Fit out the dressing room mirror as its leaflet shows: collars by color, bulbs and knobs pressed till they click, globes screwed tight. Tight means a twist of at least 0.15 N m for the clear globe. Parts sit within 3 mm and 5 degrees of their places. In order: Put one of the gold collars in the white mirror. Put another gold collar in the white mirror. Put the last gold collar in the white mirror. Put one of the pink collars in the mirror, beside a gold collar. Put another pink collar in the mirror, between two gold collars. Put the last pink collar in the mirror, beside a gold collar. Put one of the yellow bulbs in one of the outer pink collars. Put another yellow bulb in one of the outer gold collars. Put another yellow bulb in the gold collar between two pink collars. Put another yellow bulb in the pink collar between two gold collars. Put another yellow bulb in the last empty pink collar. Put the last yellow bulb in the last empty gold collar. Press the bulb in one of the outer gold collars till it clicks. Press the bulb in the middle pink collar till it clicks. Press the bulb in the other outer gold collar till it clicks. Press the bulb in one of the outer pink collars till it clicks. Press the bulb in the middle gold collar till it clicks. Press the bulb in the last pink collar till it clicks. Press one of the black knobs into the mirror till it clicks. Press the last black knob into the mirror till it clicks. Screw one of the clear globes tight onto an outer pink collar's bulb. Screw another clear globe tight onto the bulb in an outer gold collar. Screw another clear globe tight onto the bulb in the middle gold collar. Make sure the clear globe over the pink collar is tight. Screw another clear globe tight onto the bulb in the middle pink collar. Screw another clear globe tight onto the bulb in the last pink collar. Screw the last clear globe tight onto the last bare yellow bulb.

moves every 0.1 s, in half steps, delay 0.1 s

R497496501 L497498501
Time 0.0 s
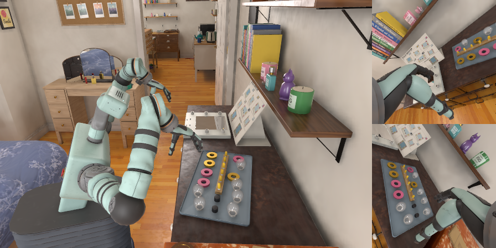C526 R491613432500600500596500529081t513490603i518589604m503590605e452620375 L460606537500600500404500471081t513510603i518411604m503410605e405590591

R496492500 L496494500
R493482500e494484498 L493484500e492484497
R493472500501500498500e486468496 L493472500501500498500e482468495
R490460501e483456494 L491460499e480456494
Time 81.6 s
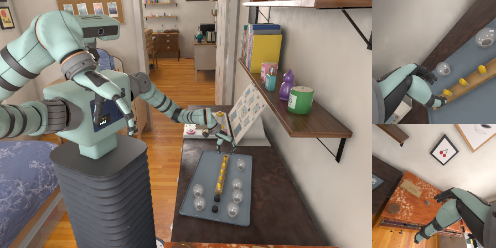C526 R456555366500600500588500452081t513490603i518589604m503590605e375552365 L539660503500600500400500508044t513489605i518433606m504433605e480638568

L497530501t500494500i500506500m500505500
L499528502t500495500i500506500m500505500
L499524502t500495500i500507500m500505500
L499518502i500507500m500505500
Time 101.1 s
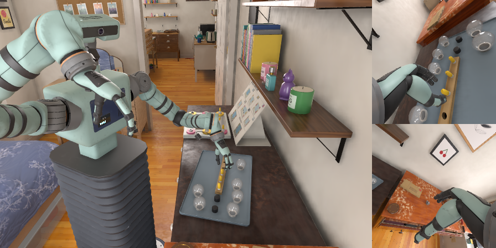C526 R456555366500600500588500452081t513490603i518589604m503590605e375552365 L532662478500600500442500581035t513484605i518437606m503436605e483639558

L499524502t500496500i500506500m500505500
L499516502t500496500i500506500m500505500
L499508502t500496500i500506500m500505500
Lt500495500i500506500m500505500
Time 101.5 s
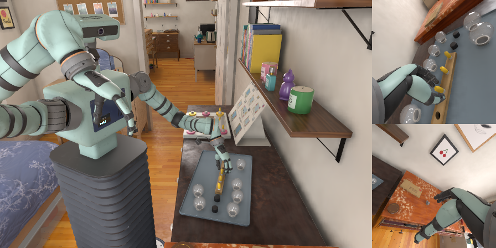C526 R456555366500600500588500452081t513490603i518589604m503590605e375552365 L532668479500600500442500581025t513480605i518444606m504442605e481641559

Lt500495500i500506500m500505500
Lt500495500i500506500m500505500
Lt500495500i500506500m500505500
Lt500495500i500507500m500505500
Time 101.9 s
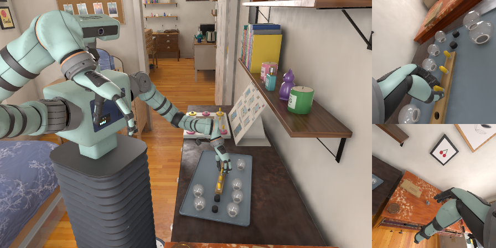C526 R456555366500600500588500452081t513490603i518589604m503590605e375552365 L532669479500600500442500581013t513475605i518451606m504448605e481641558

Lt500495500i500506499m500505500
Lt499500500i500502499m500505500
Lt500500499m500505500
Lt500495499i499504499m500500499
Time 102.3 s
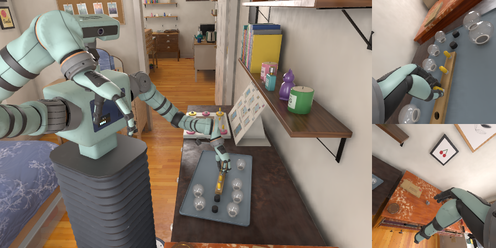C526 R456555366500600500588500452081t513490603i518589604m503590605e375552365 L532669479500600500442500581007t513473605i518454606m504454605e481641558

Lt501490497i499506498m500500499
Lt501491498m500499499
L499496502i500506498
L499486502m500502499
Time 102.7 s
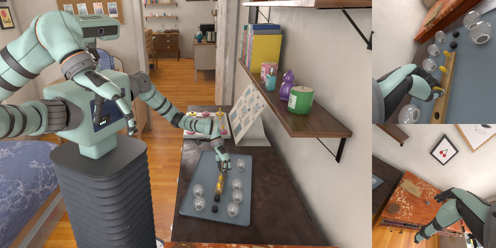C526 R456555366500600500588500452081t513490603i518589604m503590605e375552365 L532669479500600500442500581006t512472605i518455606m503454605e481641558

L498472503t501494499
L498460503
L499448509
L498430532500492500500
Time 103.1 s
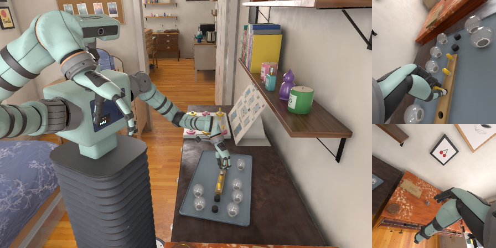C526 R456555366500600500588500452081t513490603i518589604m503590605e375552365 L532664479500600500442500581005t512471605i518456606m503453605e483639559

L497420560500484500500e509474541
L496436592500478500500e490478565
L494460617500474500500t501493498e471478586
L493480631500472500500m500503499e453480593
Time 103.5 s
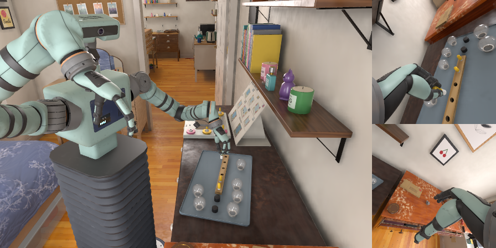C526 R456555366500600500588500452081t513490603i518589604m503590605e375552365 L532649491501600500433501575004t512471605i518456606m503453605e484634569

L493492633501470503500e439482589
L495498634502468501500e431482582
L494500632502466501500e426484571
L494500632502466501500e424486560
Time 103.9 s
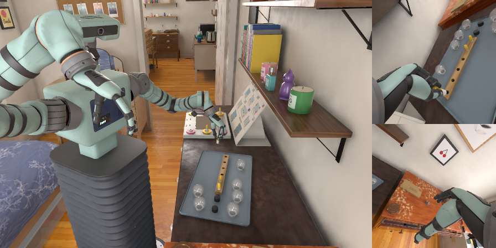C526 R456555366500600500588500452081t513490603i518589604m503590605e375552365 L531647516500600499420501560004t513471605i518456606m503453605e471630588

L494498632502464501500e425486552
L493498633502462501500e425490543
L493498633503462499500e427492532
L495500634503462499500e434492525
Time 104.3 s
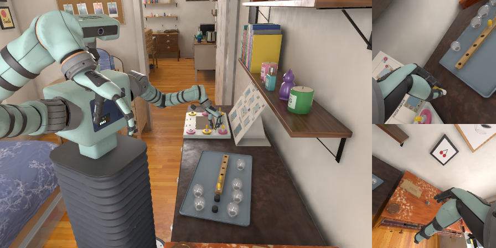C526 R456555366500600500588500452081t513490603i518589604m503590605e375552365 L530647548500600499406500534004t513471605i518456606m503454605e454628600

L495500634502462501500e443492518
L492500635502462501500e449494513
L493498633503462499500e456494510
L493498633503462499500e467494507
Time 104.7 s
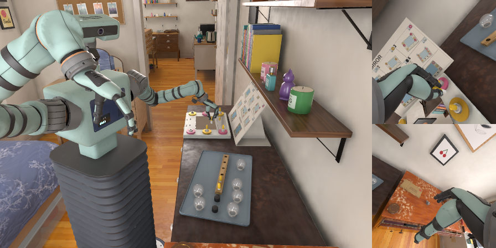C526 R456555366500600500588500452081t513490603i518589604m503590605e375552365 L529647577500600499400500507004t513471605i518456606m503454605e441626604

L492498635503464499500e477494507
L492498635503464499500e484492506
L492500635502466501500e493490507
L492500635503468499500e501490506
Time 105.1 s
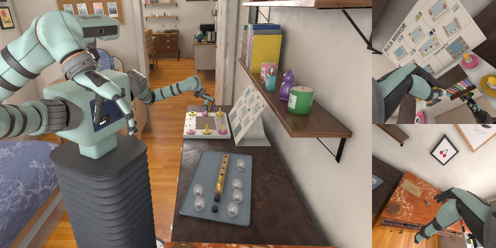C526 R456555366500600500588500452081t513490603i518589604m503590605e375552365 L528647606500600499402500480004t513471605i518456606m503454605e435625606

L492502632503470499500e508490505
L492506621503476499500e516490505
L492514606503480499500
L493520574503484499500
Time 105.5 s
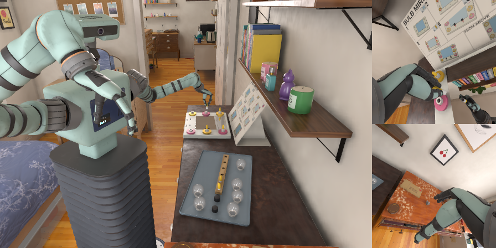C526 R456555366500600500588500452081t513490603i518589604m503590605e375552365 L527648631500600499408499462004t513471605i518456606m503454605e437622607

L495522542503490499500
L497514519
hold
hold
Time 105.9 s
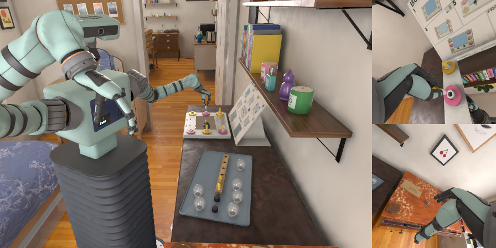C526 R456555366500600500588500452081t513490603i518589604m503590605e375552365 L527653645500600499412500453004t513471605i518456606m503454605e439622607

hold
hold
L498512496504500500500
L499526494506500499500
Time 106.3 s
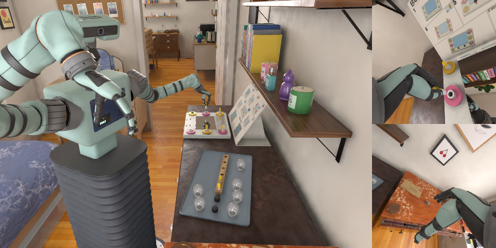C526 R456555366500600500588500452081t513490603i518589604m503590605e375552365 L527653645500600500412500453004t513471605i518456606m503454605e439622607

L500526496
L499524497
L498520499
L497516501
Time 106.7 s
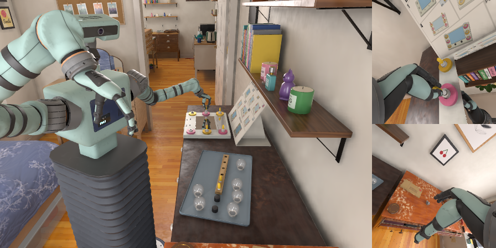C526 R456555366500600500588500452081t513490603i518589604m503590605e375552365 L527660644501600502412502453004t513471605i518456606m503454605e439625605

L497508501
hold
L498498499
hold
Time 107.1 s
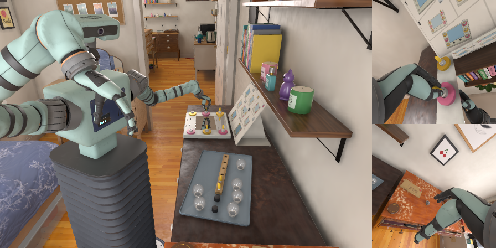C526 R456555366500600500588500452081t513490603i518589604m503590605e375552365 L527661645501600502412502453004t513471605i518456606m503454605e439626605

Lt501495499i499504499
L497498501502498501500t500498500i500501500m500501500
Lt500501500i500499500m500499500
L497498501500496500500t500501500i500499500m500498500
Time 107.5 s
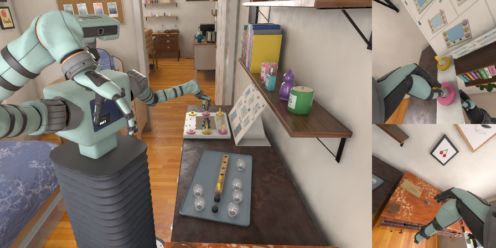C526 R456555366500600500588500452081t513490603i518589604m503590605e375552365 L527661644500600503412502452005t513472605i518456606m503453605e439626605

Lt500502500i500497500m500498500
L500498500500498500500t500502500i501493501m500497500
L500496500500498500500t500505500i500489500m500494500
L497492501t500509499i500487499m500489500
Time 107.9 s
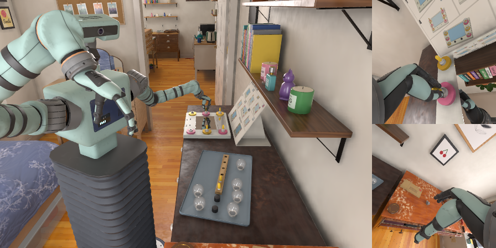C526 R456555366500600500588500452081t513490603i518589604m503590605e375552365 L527662645500600503413502450009t512474605i518455606m503451605e439627604

L497488501t500513499i500483499m500485500
L498472499t500512499i500483499m500486500
L497456493t500508500
L498446466500504500500m501496500
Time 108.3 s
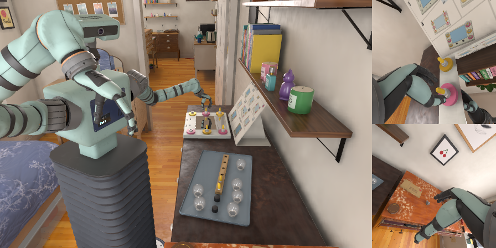C526 R456555366500600500588500452081t513490603i518589604m503590605e375552365 L527658644500600503413502450039t512487604i518436606m503435605e439625605

L500444433500510500500
L500462403500518500500
L500482381497526501500
L501494372497532501500e488518490
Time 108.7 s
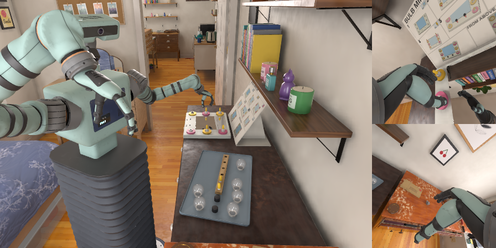C526 R456555366500600500588500452081t513490603i518589604m503590605e375552365 L527649628501600504409502459044t512489605i518433605m504433605e436624606

L500500370497536501500e496518488
L500500370497538501500e501512491
L499500371499540502500e509508494
L500502370497542501500e516508494
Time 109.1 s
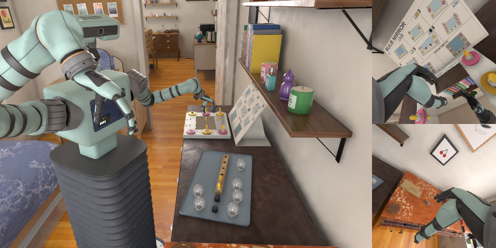C526 R456555366500600500588500452081t513490603i518589604m503590605e375552365 L527649599501600503401502485044t512489605i518433605m504433605e434627604

L502502371497544501500e526508493
L502500371496544502500e534506491
L500500370496546502500e542506489
L499500371497546501500e549506486
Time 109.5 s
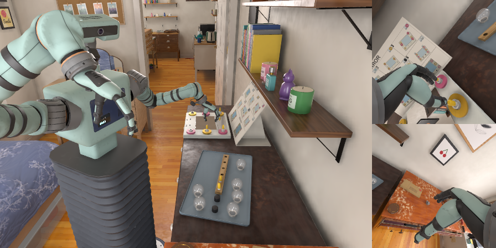C526 R456555366500600500588500452081t513490603i518589604m503590605e375552365 L528650575501600503401501513044t512489605i518433605m504433605e439629603

L499500371497546501500e557508482
L502500371497546501500e566508475
L502500371497548501500e573510468
L500500370497546501500e575512457
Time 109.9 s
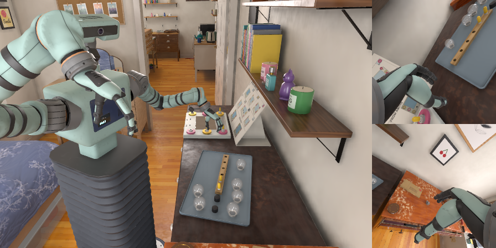C526 R456555366500600500588500452081t513490603i518589604m503590605e375552365 L528651543501600502413500549044t512489605i518433605m504433605e452630599

L499498371497544501500e575512448
L499498371497544501500e577512438
L499500371497544501500e575514427
L502500371497542501500e572512417
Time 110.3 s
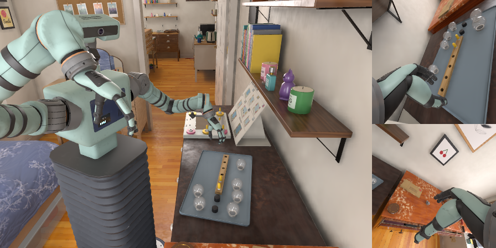C526 R456555366500600500588500452081t513490603i518589604m503590605e375552365 L528652515501600501434499575044t512489605i518433605m504433605e469633587

L500500370497540501500e565510409
L499500371497536501500e558510402
L501504372497534501500e549508396
L499512383498530499500e536508402
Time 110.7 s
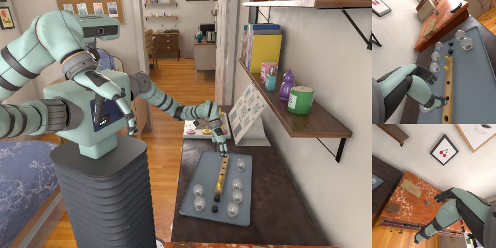C526 R456555366500600500588500452081t513490603i518589604m503590605e375552365 L529653486500600501458499591044t512489605i518433605m504433605e483635568

L498518399498524499500e521506414
L498524432498516499500
L498524466497510498500
L499516487
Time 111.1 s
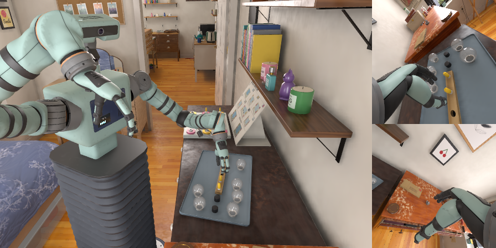C526 R456555366500600500588500452081t513490603i518589604m503590605e375552365 L529658468500600501473499596044t512489605i518432605m504433605e489636550

hold
L499498502500500500500
hold
L501500503t501496500i500503500m500503500
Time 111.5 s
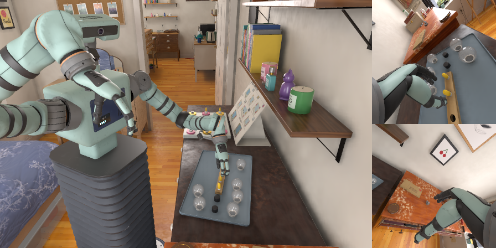C526 R456555366500600500588500452081t513490603i518589604m503590605e375552365 L529659466500600500474500597044t512489605i518433605m504433605e488637549

L501512503t501493500i500505500m500505500
L498524503m500505500
L498528503t500495500i500505500m500505500
L499528502t500495500i500505500m500505500
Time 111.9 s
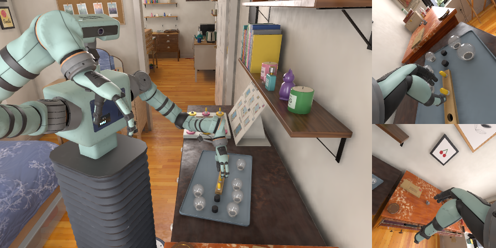C526 R456555366500600500588500452081t513490603i518589604m503590605e375552365 L529663467500600500474500597034t513483605i518437605m504438605e487638549

L499524502t500495500i500505500m500505500
L499518502t500495500i500505500m500505500
L499508502t500495500i500505500m500505500
Lt500495500i500505500m500505500
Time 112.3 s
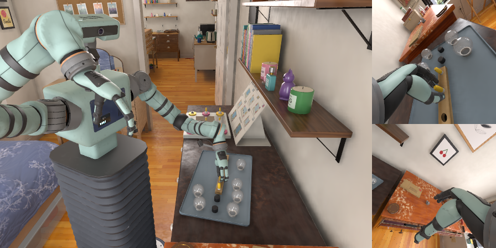C526 R456555366500600500588500452081t513490603i518589604m503590605e375552365 L529669467500600500474500597023t513478605i518443605m504444605e485640549

Lt500495500i500505500m500505500
Lt500495500i500505500m500505500
Lt499494500i500505500m500505500
Lt499494500i500505500m500505500
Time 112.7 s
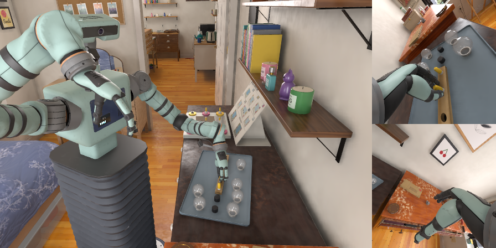C526 R456555366500600500588500452081t513490603i518589604m503590605e375552365 L529669467500600500474500597013t513473605i518448605m504449605e485640549

Lt500494500i500505500m500505500
Lt500498499i500501499m500502499
Lt501493498i499503499
Lt501492497i499503498
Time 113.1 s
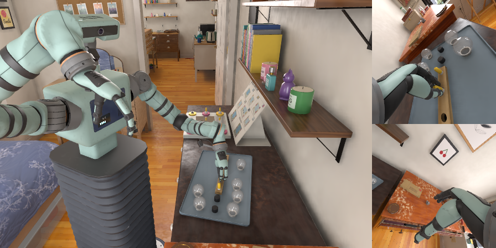C526 R456555366500600500588500452081t513490603i518589604m503590605e375552365 L529669467500600500474500597006t513471605i518451606m504452606e485640549

Li499504499m500502499
Lt500494498
L499496502t500495499
L499486502
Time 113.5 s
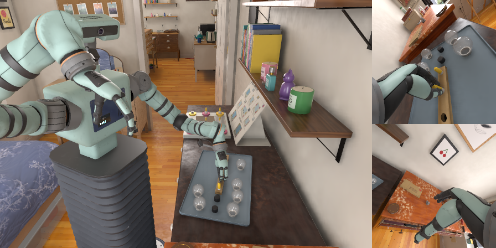C526 R456555366500600500588500452081t513490603i518589604m503590605e375552365 L529669467500600500474500597005t513469605i518451606m504452605e485640549

L499472502
L497460505t500494498i500503499
L494450513
L488442545500494500500e504490535
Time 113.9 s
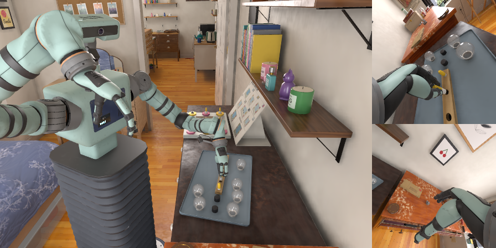C526 R456555366500600500588500452081t513490603i518589604m503590605e375552365 L528662467500600500474500597005t513469605i518451606m504452605e487638549

L478440579500486500500
L470458607499480502500i500504499
L467478623499478502500t500493498m500503499
L465490629502474501500e436492608
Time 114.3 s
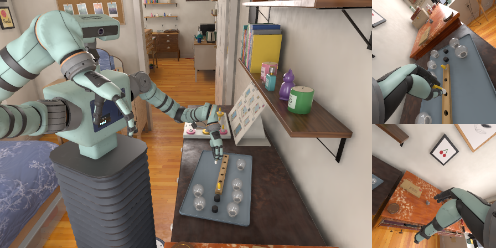C526 R456555366500600500588500452081t513490603i518589604m503590605e375552365 L524652486501600499463501593005t513469605i518451606m504452605e484636564

L464498631502472501500e420492603
L464500631501472503500e411486600
L463500628501470503500e400482590
L465500629502468501500e391478578
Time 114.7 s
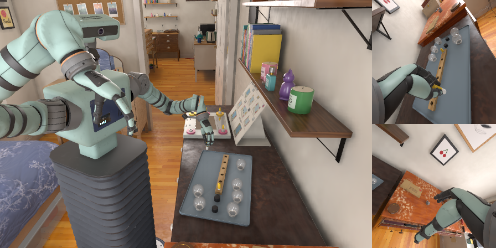C526 R456555366500600500588500452081t513490603i518589604m503590605e375552365 L516652514500600499444501583005t513469605i518451606m503452606e467634587

L464498631502470501500e384478563
L462500630502470501500e379478549
L462500630502470501500e377478533
L464500631503472499500e381478519
